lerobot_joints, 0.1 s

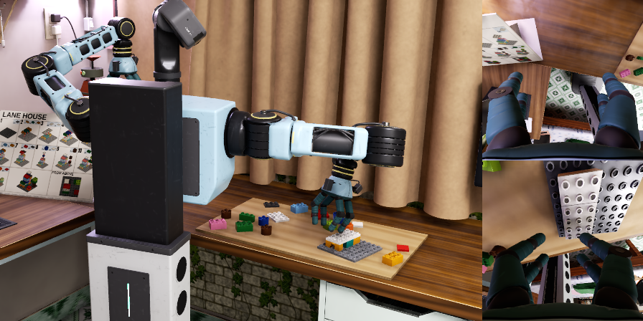R joints 93 89 -109 117 -81 85 -30, 319 -354 827, -26 17 -95, -55 -83 0, 49, tips 19 -32 131, 19 32 131, -19 31 131, -19 -31 131. L joints 126 62 -99 91 107 -112 120, 452 349 1106, 0 0 -100, 0 -100 0, 112, tips 19 66 131, 19 -66 131, -19 -66 131, -19 66 131. Torso joints 632. Base. Camera -1283 -651 1453, 91 32 -27, 33 -94 1
{"right_j1.pos": 93.1, "right_j2.pos": 88.5, "right_j3.pos": -108.6, "right_j4.pos": 116.8, "right_j5.pos": -81.1, "right_j6.pos": 85.1, "right_j7.pos": -30.0, "right_grip.pos": 44, "right_thumb_x.pos": 18.7, "right_thumb_y.pos": -32.3, "right_thumb_z.pos": 130.9, "right_index_x.pos": 18.6, "right_index_y.pos": 32.5, "right_index_z.pos": 131.0, "right_middle_x.pos": -18.6, "right_middle_y.pos": 30.8, "right_middle_z.pos": 131.1, "right_ring_x.pos": -18.6, "right_ring_y.pos": -31.0, "right_ring_z.pos": 131.1, "left_j1.pos": 125.6, "left_j2.pos": 62.5, "left_j3.pos": -99.1, "left_j4.pos": 90.6, "left_j5.pos": 107.2, "left_j6.pos": -112.1, "left_j7.pos": 120.2, "left_grip.pos": 100, "left_thumb_x.pos": 18.6, "left_thumb_y.pos": 66.1, "left_thumb_z.pos": 131.1, "left_index_x.pos": 18.6, "left_index_y.pos": -66.1, "left_index_z.pos": 131.0, "left_middle_x.pos": -18.6, "left_middle_y.pos": -66.1, "left_middle_z.pos": 131.0, "left_ring_x.pos": -18.6, "left_ring_y.pos": 66.1, "left_ring_z.pos": 131.0, "t1.pos": 632.3, "forward.pos": 0.0, "left.pos": 0.0, "turn_left.pos": 0.0}

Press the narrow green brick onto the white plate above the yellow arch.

{"right_j1.pos": 92.7, "right_j2.pos": 81.3, "right_j3.pos": -106.8, "right_j4.pos": 122.5, "right_j5.pos": -83.5, "right_j6.pos": 77.9, "right_j7.pos": -0.9, "right_grip.pos": 42, "right_thumb_x.pos": 18.7, "right_thumb_y.pos": -31.7, "right_thumb_z.pos": 130.8, "right_index_x.pos": 18.6, "right_index_y.pos": 31.5, "right_index_z.pos": 131.1, "right_middle_x.pos": -18.6, "right_middle_y.pos": 31.4, "right_middle_z.pos": 131.2, "right_ring_x.pos": -18.6, "right_ring_y.pos": -31.0, "right_ring_z.pos": 131.4, "left_j1.pos": 125.5, "left_j2.pos": 62.5, "left_j3.pos": -99.2, "left_j4.pos": 90.6, "left_j5.pos": 107.1, "left_j6.pos": -112.1, "left_j7.pos": 120.1, "left_grip.pos": 100, "left_thumb_x.pos": 18.6, "left_thumb_y.pos": 66.1, "left_thumb_z.pos": 131.1, "left_index_x.pos": 18.6, "left_index_y.pos": -66.1, "left_index_z.pos": 131.0, "left_middle_x.pos": -18.6, "left_middle_y.pos": -66.1, "left_middle_z.pos": 131.0, "left_ring_x.pos": -18.6, "left_ring_y.pos": 66.1, "left_ring_z.pos": 131.0, "t1.pos": 632.4, "forward.pos": -0.1, "left.pos": -0.1, "turn_left.pos": 0.0}
